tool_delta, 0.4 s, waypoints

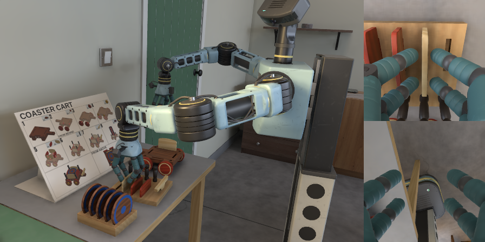R -70 374 1418, -1 100 1, 56 0 83, 47, tips 19 -32 131, 19 32 131, -19 31 131, -19 -31 131. L -153 473 914, 0 100 0, -95 0 30, 12, tips 19 14 131, 19 -14 131, -19 -14 131, -19 14 131. Base. Camera 533, 2 28 96, 100 -5 0

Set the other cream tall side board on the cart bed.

R500500501500500500499i500500500m500500500r500500500 L500500500500500500488t500490500i500506500m500509500r500492500 B500500500
